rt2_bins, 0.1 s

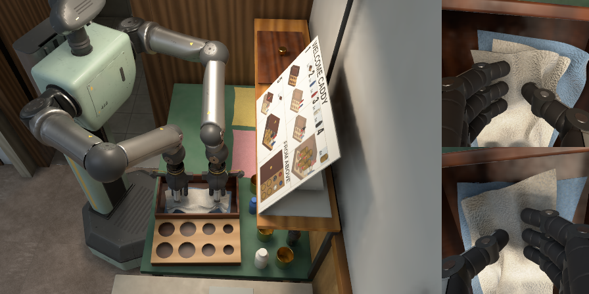R 438 -112 848, 4 -9 -100, -44 90 -10, 13, tips 0 -16 145, 23 15 146, 0 14 146, -23 15 147. L 564 -47 846, 4 -10 -99, 45 -89 11, 13, tips 0 16 145, 23 -15 147, 0 -15 146, -23 -15 147. Base. Camera 908 -696 2065, -28 55 -78, 89 45 0

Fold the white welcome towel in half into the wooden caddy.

0 128 128 127 128 128 128 229 128 128 128 128 128 128 128 128 128 128 128 127 128 128 127 128 128 128 229 128 128 128 128 128 128 128 128 128 128 128 128 128 128 128
